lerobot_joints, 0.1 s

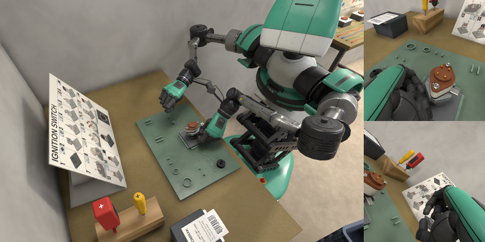R joints 88 68 -74 127 27 -37 47, 596 -126 110, 59 14 -79, 64 51 57, 1, tips 18 35 106, 18 59 108, 6 44 74, -10 40 66, -21 39 59. L joints 122 24 -109 123 51 -88 165, 514 -8 34, 39 -41 -83, -67 -74 6, 1, tips 17 -35 107, 18 -59 108, 6 -44 74, -10 -40 66, -21 -39 59. Torso joints 128. Base. Camera 853 442 745, -33 -58 -74, -87 49 0
{"right_j1.pos": 87.7, "right_j2.pos": 68.0, "right_j3.pos": -73.7, "right_j4.pos": 127.0, "right_j5.pos": 27.2, "right_j6.pos": -37.1, "right_j7.pos": 47.4, "right_grip.pos": 1, "right_thumb_x.pos": 18.0, "right_thumb_y.pos": 35.4, "right_thumb_z.pos": 106.4, "right_index_x.pos": 18.4, "right_index_y.pos": 58.8, "right_index_z.pos": 108.1, "right_middle_x.pos": 6.3, "right_middle_y.pos": 43.7, "right_middle_z.pos": 74.3, "right_ring_x.pos": -9.6, "right_ring_y.pos": 39.9, "right_ring_z.pos": 66.3, "right_little_x.pos": -21.4, "right_little_y.pos": 39.1, "right_little_z.pos": 59.4, "left_j1.pos": 121.6, "left_j2.pos": 24.2, "left_j3.pos": -109.3, "left_j4.pos": 123.0, "left_j5.pos": 50.8, "left_j6.pos": -88.0, "left_j7.pos": 164.7, "left_grip.pos": 1, "left_thumb_x.pos": 17.3, "left_thumb_y.pos": -35.3, "left_thumb_z.pos": 106.8, "left_index_x.pos": 18.3, "left_index_y.pos": -58.8, "left_index_z.pos": 107.6, "left_middle_x.pos": 6.2, "left_middle_y.pos": -43.5, "left_middle_z.pos": 74.3, "left_ring_x.pos": -9.5, "left_ring_y.pos": -40.0, "left_ring_z.pos": 65.7, "left_little_x.pos": -20.9, "left_little_y.pos": -38.7, "left_little_z.pos": 59.5, "t1.pos": 128.0, "forward.pos": 0.0, "left.pos": 0.0, "turn_left.pos": 0.0}

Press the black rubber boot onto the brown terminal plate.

{"right_j1.pos": 87.7, "right_j2.pos": 68.0, "right_j3.pos": -73.7, "right_j4.pos": 126.9, "right_j5.pos": 27.2, "right_j6.pos": -37.0, "right_j7.pos": 47.3, "right_grip.pos": 0, "right_thumb_x.pos": 17.9, "right_thumb_y.pos": 35.5, "right_thumb_z.pos": 106.5, "right_index_x.pos": 18.3, "right_index_y.pos": 58.7, "right_index_z.pos": 108.1, "right_middle_x.pos": 6.1, "right_middle_y.pos": 43.8, "right_middle_z.pos": 74.3, "right_ring_x.pos": -9.7, "right_ring_y.pos": 40.0, "right_ring_z.pos": 66.7, "right_little_x.pos": -20.9, "right_little_y.pos": 39.1, "right_little_z.pos": 59.4, "left_j1.pos": 121.5, "left_j2.pos": 24.0, "left_j3.pos": -109.3, "left_j4.pos": 122.3, "left_j5.pos": 50.9, "left_j6.pos": -87.7, "left_j7.pos": 164.3, "left_grip.pos": 0, "left_thumb_x.pos": 20.2, "left_thumb_y.pos": -37.6, "left_thumb_z.pos": 106.6, "left_index_x.pos": 18.1, "left_index_y.pos": -58.0, "left_index_z.pos": 108.1, "left_middle_x.pos": 6.1, "left_middle_y.pos": -43.6, "left_middle_z.pos": 74.4, "left_ring_x.pos": -9.8, "left_ring_y.pos": -40.1, "left_ring_z.pos": 65.2, "left_little_x.pos": -20.6, "left_little_y.pos": -38.6, "left_little_z.pos": 59.4, "t1.pos": 128.0, "forward.pos": -0.1, "left.pos": 0.0, "turn_left.pos": 0.0}
